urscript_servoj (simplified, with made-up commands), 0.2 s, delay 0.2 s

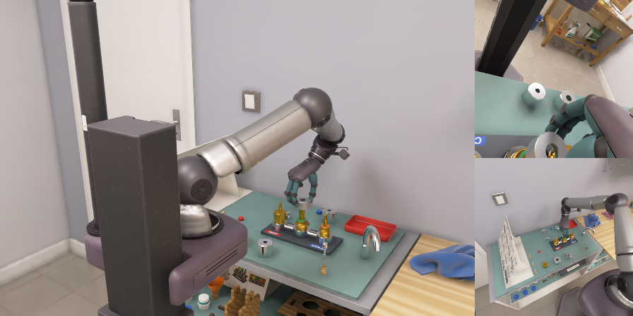R joints 25 68 41 59 -18 94 -141, 560 -19 149, 0 0 -100, -87 50 0, 41, tips 15 16 124, 24 72 125, 7 73 125, -10 43 56, -22 42 51. Torso joints 736. Base. Camera -608 -609 724, 77 56 -32, 58 -81 -1
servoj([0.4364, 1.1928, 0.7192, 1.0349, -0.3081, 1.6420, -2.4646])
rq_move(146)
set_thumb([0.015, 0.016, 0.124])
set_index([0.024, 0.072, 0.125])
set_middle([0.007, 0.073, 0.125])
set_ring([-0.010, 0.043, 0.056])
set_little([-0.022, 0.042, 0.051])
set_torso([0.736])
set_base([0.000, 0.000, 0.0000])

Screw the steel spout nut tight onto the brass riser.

servoj([0.4199, 1.2874, 0.6882, 1.0135, -0.3378, 1.5677, -2.4904])
rq_move(186)
set_thumb([0.016, 0.035, 0.121])
set_index([0.023, 0.064, 0.123])
set_middle([0.006, 0.063, 0.122])
set_little([-0.021, 0.041, 0.052])
set_base([0.000, 0.000, -0.0001])
